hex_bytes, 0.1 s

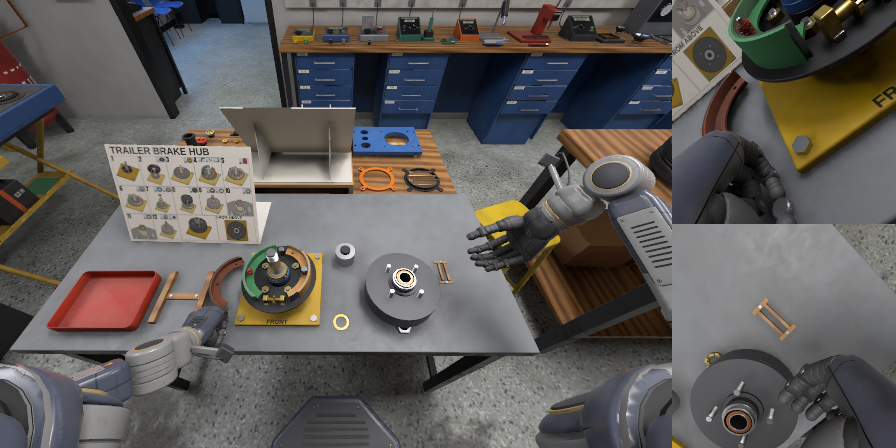R 299 452 321, -90 43 -5, 43 90 8, 64, tips 15 8 124, 21 86 126, 4 86 125, -12 86 122, -28 89 109. L -290 683 206, 0 100 0, 0 0 -100, 4, tips 18 -33 105, 18 -60 107, 6 -44 70, -10 -40 63, -21 -39 56. Base. Head 0 50. Camera 678, 0 77 64, 100 0 0

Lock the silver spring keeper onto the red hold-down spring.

800800800800800800553800800800800800800800800800800800800800800800800800800800800800FFF800800800800800800800800800800800800800800800800800800800800
